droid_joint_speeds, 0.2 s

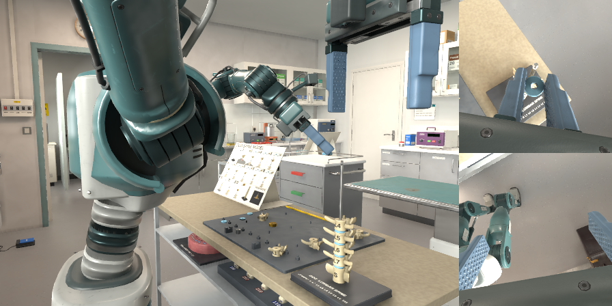R joints 29 121 2 118 -49 104 -155, 257 -384 1255, 0 0 -100, 0 -100 0, 110. L joints 114 18 -93 119 -112 68 78, 421 -72 1174, 60 -38 -71, -54 -84 0, 21. Torso joints 453. Base. Camera -1 -672 1233, 31 95 -10, 95 -31 -1

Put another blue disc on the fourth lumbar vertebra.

[-0.01, 0.01, 0.01, -0.02, 0.01, 0.01, -0.01, 0.00, -0.03, -0.16, -0.07, -0.36, 0.02, -0.13, -0.17, 0.83, -0.005, 0.000, 0.000, 0.00]
